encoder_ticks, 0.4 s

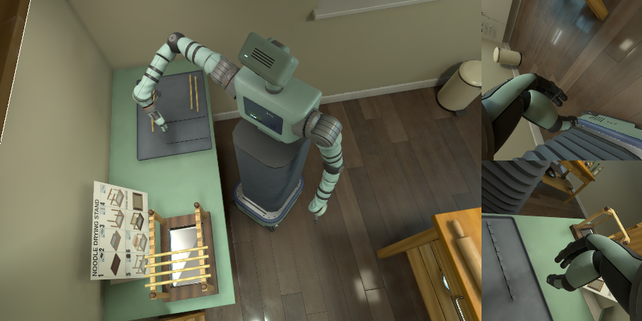R joints -29 86 8 101 142 -70 -68, 275 -468 996, 4 -3 -100, 31 95 -1, 23, tips 13 22 104, 18 57 106, 3 57 105. L joints -12 16 -10 47 38 -69 148, 39 354 555, 5 -40 -92, 79 -55 28, 30, tips 13 -18 104, 17 -61 105, 3 -60 105. Torso joints 369. Base. Camera 620 382 2300, -30 -29 -91, -60 80 -6
1719,3026,2142,3200,3669,1247,1271,23,13,22,104,18,57,106,3,57,105,1908,2234,1940,2578,2481,1267,3738,30,13,-18,104,17,-61,105,3,-60,105,369,0,0,2048

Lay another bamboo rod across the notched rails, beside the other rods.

1583,2959,2206,3128,3719,1042,1036,23,13,21,104,18,58,105,3,57,105,1906,2235,1940,2584,2482,1262,3740,30,13,-18,104,17,-61,105,3,-60,105,368,0,0,2048
